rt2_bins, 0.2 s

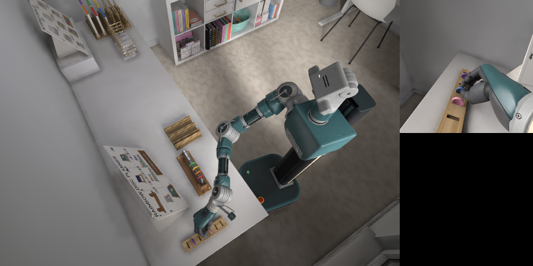R 602 224 800, 14 42 -90, 96 15 22, 1, tips 15 38 124, 24 54 125, 6 53 125, -10 40 64, -21 39 58. Base. Camera 633 310 1990, -13 -44 -89, -95 32 -1

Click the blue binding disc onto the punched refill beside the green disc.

0 128 122 147 125 126 135 255 128 130 127 127 127 128 128 128 128 128 128 127 128 128 128 128 128 128
